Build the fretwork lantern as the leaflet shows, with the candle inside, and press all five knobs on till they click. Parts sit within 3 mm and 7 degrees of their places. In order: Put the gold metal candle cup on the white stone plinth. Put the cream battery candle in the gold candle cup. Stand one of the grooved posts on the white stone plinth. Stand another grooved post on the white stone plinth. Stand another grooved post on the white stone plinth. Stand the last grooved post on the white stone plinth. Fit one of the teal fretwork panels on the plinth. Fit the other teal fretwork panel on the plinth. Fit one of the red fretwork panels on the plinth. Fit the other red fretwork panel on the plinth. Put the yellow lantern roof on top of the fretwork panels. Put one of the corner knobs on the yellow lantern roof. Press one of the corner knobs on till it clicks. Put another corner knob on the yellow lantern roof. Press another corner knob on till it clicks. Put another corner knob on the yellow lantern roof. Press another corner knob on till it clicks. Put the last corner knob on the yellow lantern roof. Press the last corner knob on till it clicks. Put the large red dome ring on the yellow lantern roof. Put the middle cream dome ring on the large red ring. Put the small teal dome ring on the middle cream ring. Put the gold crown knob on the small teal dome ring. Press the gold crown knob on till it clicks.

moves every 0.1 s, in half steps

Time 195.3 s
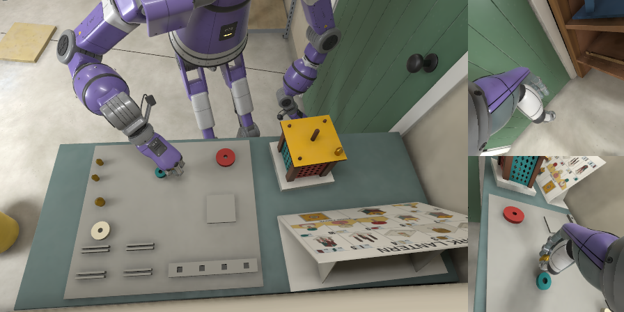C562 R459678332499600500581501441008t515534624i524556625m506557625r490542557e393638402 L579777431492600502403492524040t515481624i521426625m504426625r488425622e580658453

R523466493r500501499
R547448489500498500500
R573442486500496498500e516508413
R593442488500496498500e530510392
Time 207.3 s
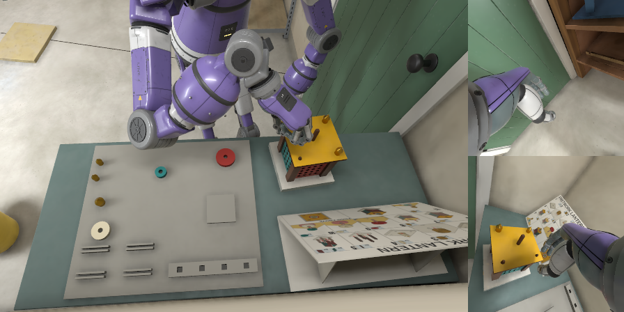C562 R532632332509599495584490446029t515525624i524569625m507569626r490540566e454637337 L579776431492600502403492524040t515481624i521426625m504426625r488425622e580658453

R399508452503510504500
R396510455502510502500
R394512459500510502500
R394516466500508502500
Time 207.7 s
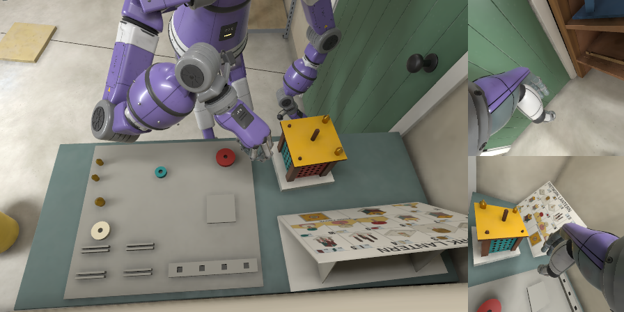C562 R510635323507600495580491441029t515525624i524569625m507569626r490540566e432636342 L579776431492600502403492524040t515481624i521426625m504426625r488425622e580658453

R390518470503508504500
R390520477503510504500e390482562
R390522480500510502500e398482573
R391524486500510502500e406484583
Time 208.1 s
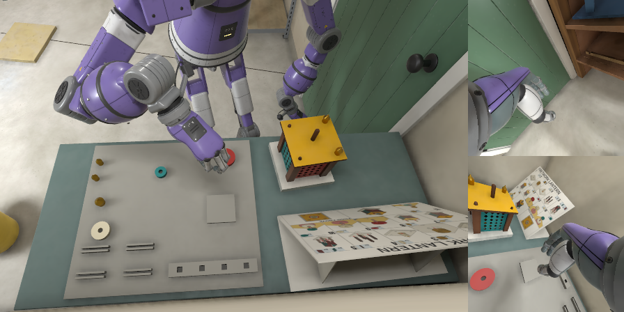C562 R487639319506600496576493435029t515525624i524569625m507569626r490540566e408633355 L578777431492600502403492524040t515481624i521426625m504426625r488425622e580658453

R393526492503510504500e425494588
R389526495503510504500e447512596
R388530499503510504500e468530600
R391532507503510504500
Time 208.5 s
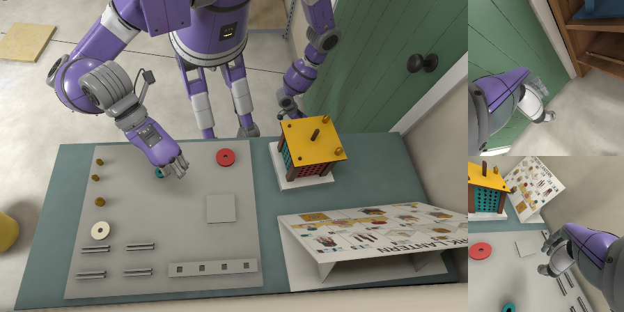C562 R464644318505600497572495430029t515525624i524569625m507569626r490540566e397635374 L579776431492600502403492524040t515481624i521426625m504426625r488425622e580658453

R390536511503512504500
R393536517501512504500
R394536521503510504500
R395540524503510504500
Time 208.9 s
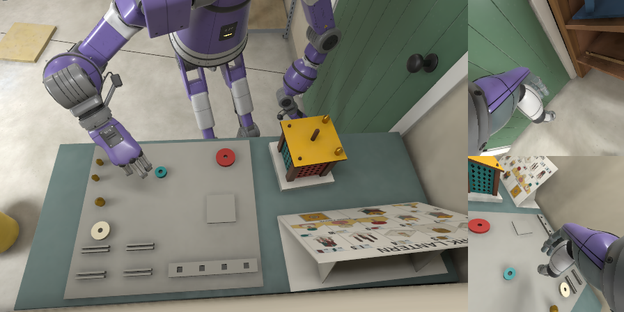C562 R441651322503600498566496425029t515525624i524569625m507569626r490540566e396642395 L579777431492600502403492524040t515481624i521426625m504426625r488425622e580658453

R396542530503510504500
R399544536503510504500
R403544537502510502500
R406546541502510502500
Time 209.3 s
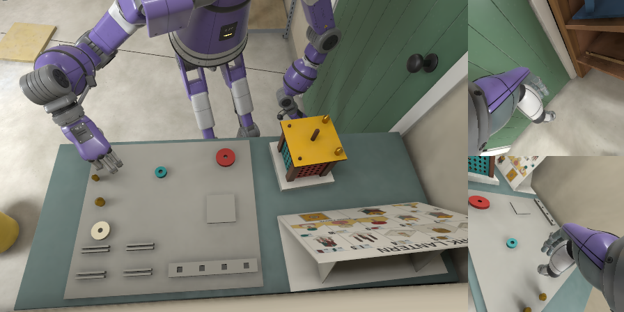C562 R420660329502600498561497421029t515525624i524569625m507569626r490540566e399644412 L579777431492600502403492524040t515481624i521426625m504426625r488425622e580658453

R409548544503510504500e522506559
R417548545503510504500
R429546542502508502500
R449542532
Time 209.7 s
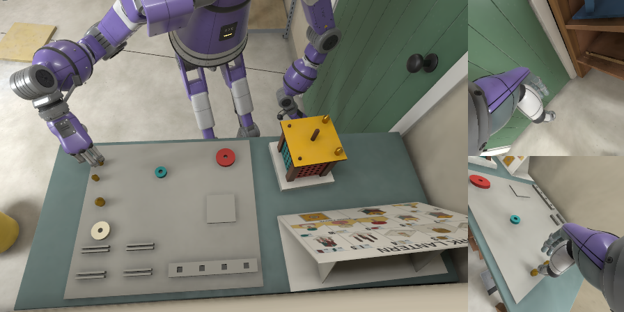C562 R404670338501600500556499417029t515525624i524569625m507569626r490540566e403645423 L579776431492600502403492524040t515481624i521426625m504426625r488425622e580658453

R468536523500502502500
R486522511
R495508505
hold
hold
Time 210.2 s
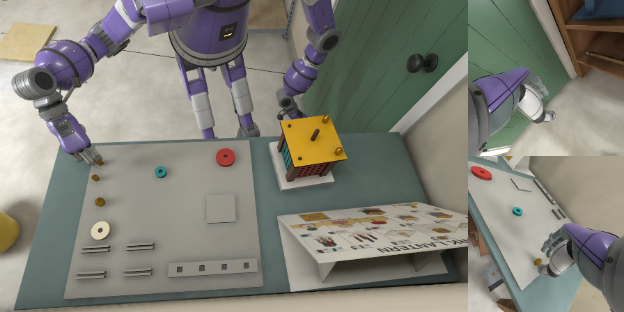C562 R401674340500600499556499417029t515525624i524569625m507569626r490540566e405645426 L579776431492600502403492524040t515481624i521426625m504426625r488425622e580658453

R503514493
R504530489
R502540489502500500500
R501540494
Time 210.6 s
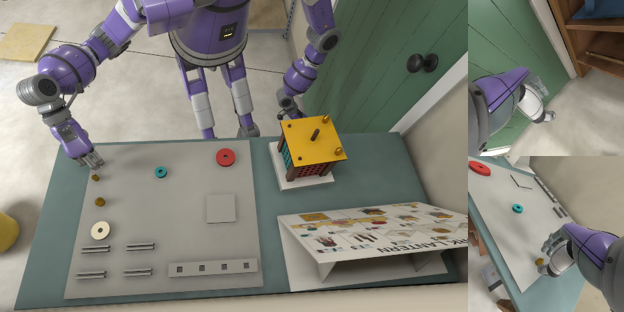C562 R401679339500600500556500417029t515525624i524569625m507569626r490540566e406646425 L579777431492600502403492524040t515481624i521426625m504426625r488425622e580658453

R502532498
R500522500
R500512502
R500506500
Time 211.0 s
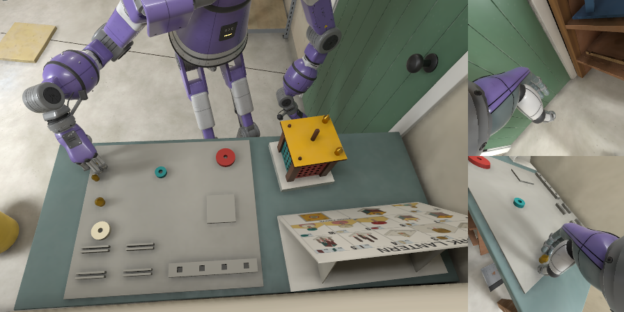C562 R402684339500600500556500417029t515525624i524569625m507569626r490540566e407648425 L579777431492600502403492524040t515481624i521426625m504426625r488425622e580658453

hold
R500500500
Rt500503500i500498500m500497500
Rt500505500i500495500m500494500
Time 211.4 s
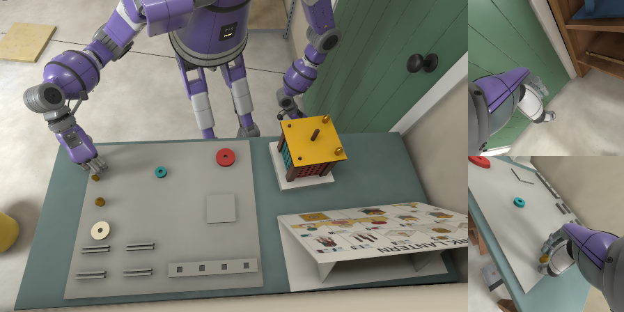C562 R402684339500600500556500417026t515526624i524568625m507567626r490540566e407648425 L579777431492600502403492524040t515481624i521426625m504426625r488425622e580658453

Rt500505500
Rt500504500i500495500m500494500
Rt500504500i500495500m500494500
Rt500504500i500495500m500494500
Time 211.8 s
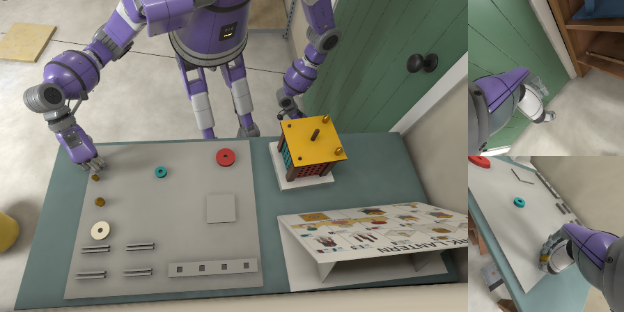C562 R402684339500600500556500417014t515532624i524561625m507559626r490540566e407648425 L579777431492600502403492524040t515481624i521426625m504426625r488425622e580658453

Rt500504500i500495500m500494500
Rt500504500i500495500m500494499
Rt500499500m500499499
Rt500505498i499498499m499498498
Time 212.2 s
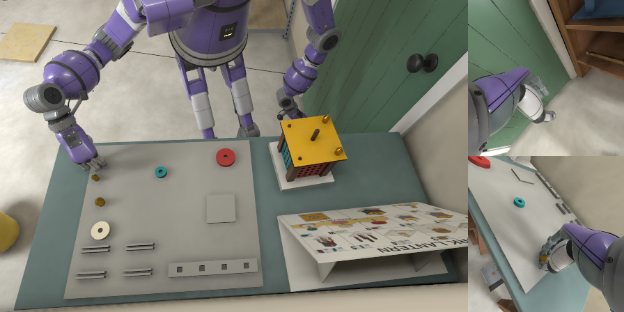C562 R402684339500600500556500417010t515532625i524557626m507556625r490540566e407648425 L579777431492600502403492524040t515481624i521426625m504426625r488425622e580658453

Rt501511497i499498499m499496498r500500498
Rt502514496i499497498m500495498r500500497
R500498500i499495498m500495498r500500497
R500494500t501511497i499493498m500494498r500500497
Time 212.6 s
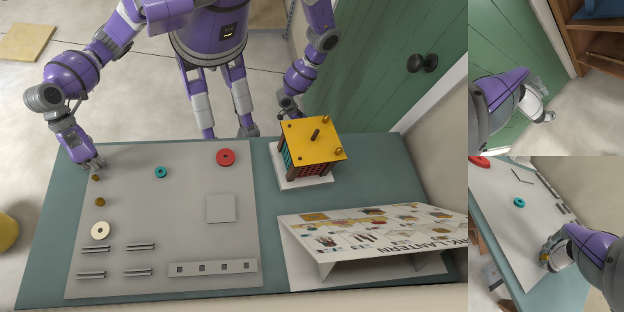C562 R402684339500600500556500417007t515535624i524558625m506556625r490540563e407648425 L579777431492600502403492524040t515481624i521426625m504426625r488425622e580658453

R500486500r500500497
R500474500r500500497
R500466500
R500476500r500501497
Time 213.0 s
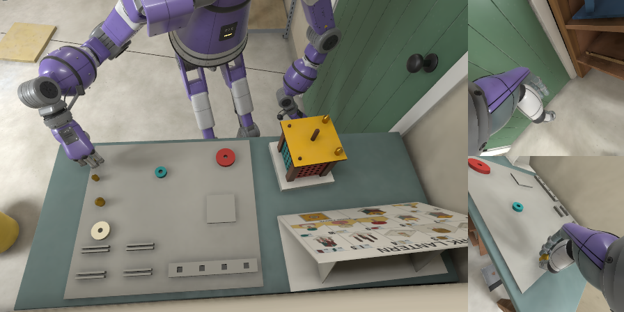C562 R402678339500600500556500417007t515535624i524557626m507555626r490540559e406646425 L579776431492600502403492524040t515481624i521426625m504426625r488425622e580658453

hold
hold
Rr500501498
R504500497
R522494488
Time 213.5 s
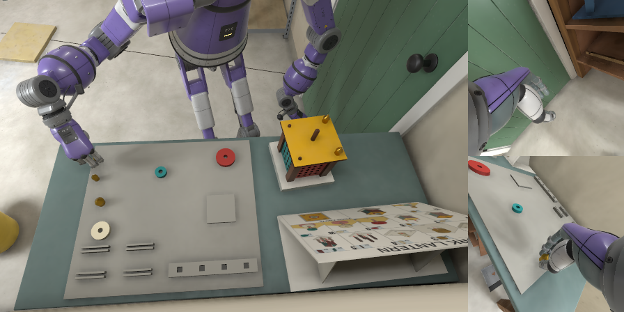C562 R402678338500600500556500417007t515535624i524557626m507555626r490542556e405646425 L579776431492600502403492524040t515481624i521426625m504426625r488425622e580658453

R546486477500498500500e504512481
R576482469500494500500
R593482464500492500500
R603480464498492498500
